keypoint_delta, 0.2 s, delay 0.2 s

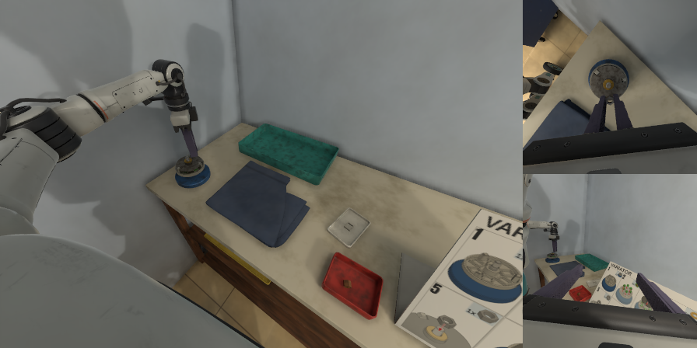R 401 177 -124, -11 13 99, 99 -2 11, 128. L -248 404 540, 0 100 0, -26 0 96, 18. Base. Head 26 44. Camera 527, 0 69 72, 100 0 0

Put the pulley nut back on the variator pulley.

L471502493497499486502499511 B500500500
